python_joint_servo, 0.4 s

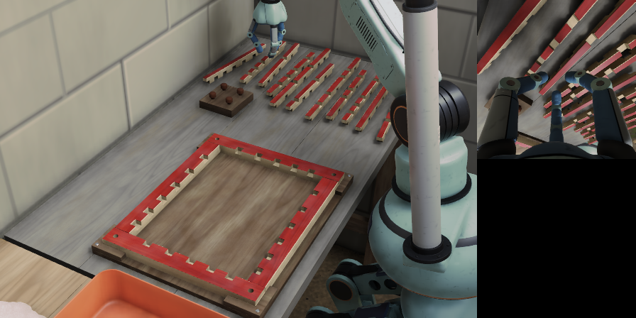R joints 35 41 61 7 69 130, 507 -351 85, 1 0 -100, -97 -23 -1, 33, tips 0 -24 146, 21 12 146, -21 12 146. Torso joints 166. Base. Camera -245 1161 889, 40 -71 -58, -87 -49 0
arm.servo_j([0.606, 0.709, 1.066, 0.127, 1.205, 2.265])
arm.gripper.move(0.033)
arm.move_thumb(0.000, -0.024, 0.146)
arm.move_index(0.021, 0.012, 0.146)
arm.move_middle(-0.021, 0.012, 0.146)
torso.move(0.166)
base.move(0.000, 0.000, 0.000)

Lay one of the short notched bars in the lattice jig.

arm.servo_j([0.640, 0.976, 0.602, 0.118, 1.395, 2.457])
arm.move_thumb(0.000, -0.025, 0.146)
arm.move_middle(-0.022, 0.012, 0.146)
